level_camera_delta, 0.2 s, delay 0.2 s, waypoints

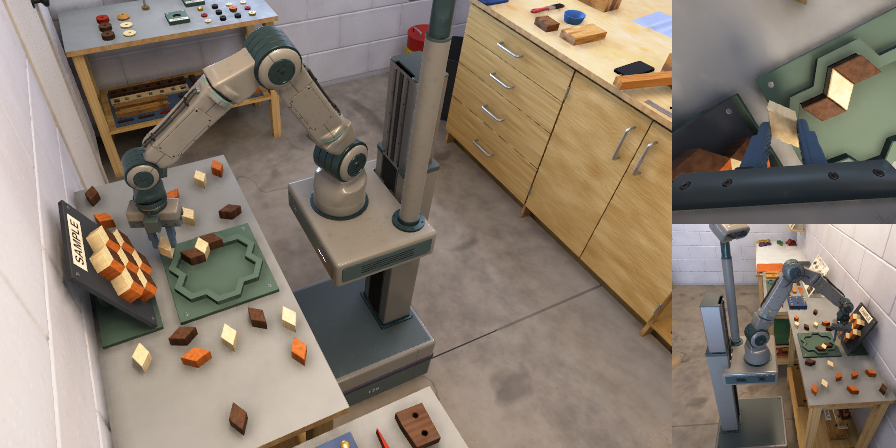R -391 905 831, 0 100 0, 100 0 7, 30. Base. Camera 993, 1 71 70, 100 -2 0

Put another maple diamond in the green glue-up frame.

R536506481500518500492 B500500500
